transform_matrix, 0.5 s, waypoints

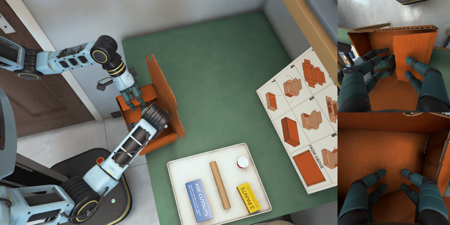R 476 -5 27, 2 43 -90, 3 90 43, 30, tips 19 -23 131, 19 23 131, -19 23 131, -19 -23 131. L 447 50 108, 18 -41 -90, 11 91 -39, 49, tips 18 32 131, 19 -33 131, -19 -33 131, -19 33 131. Base. Camera 411 -405 901, 14 41 -90, 92 -40 -4
right matrix: -1.000 0.026 0.017 0.476 0.031 0.905 0.425 -0.005 -0.004 0.425 -0.905 0.027; gripper: 0.030; thumb: 0.019 -0.023 0.131; index: 0.019 0.023 0.131; middle: -0.019 0.023 0.131; ring: -0.019 -0.023 0.131
left matrix: -0.977 0.113 0.179 0.447 0.031 0.913 -0.408 0.050 -0.209 -0.393 -0.895 0.108; gripper: 0.049; thumb: 0.018 0.032 0.131; index: 0.019 -0.033 0.131; middle: -0.019 -0.033 0.131; ring: -0.019 0.033 0.131
base: 0.000 0.000 0.000

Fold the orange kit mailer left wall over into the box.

right matrix: -1.000 0.028 0.014 0.475 0.031 0.904 0.425 -0.006 0.000 0.426 -0.905 0.020; gripper: 0.039; thumb: 0.018 -0.031 0.133; ring: -0.019 -0.031 0.133
left matrix: -0.978 0.116 0.173 0.446 0.029 0.899 -0.437 0.131 -0.206 -0.422 -0.883 0.131; gripper: 0.050; thumb: 0.019 0.032 0.132; index: 0.019 -0.034 0.131; ring: -0.019 0.032 0.131
